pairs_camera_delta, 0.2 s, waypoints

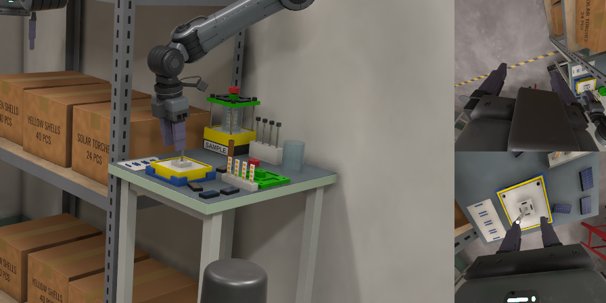R -131 -21 1874, 7 93 36, 60 25 -76, 41. L -551 -274 1925, -8 96 25, 97 1 25, 94. Base. Camera 1339, 8 -96 -25

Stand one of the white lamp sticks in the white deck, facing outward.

R: position x=+6 y=-42 z=-24 rotation rx=-1.3 ry=+13.3 rz=+4.2 grip=-26 | L: position x=+0 y=+0 z=+0 | base forward=+0 left=+0 turn_left=+0.0
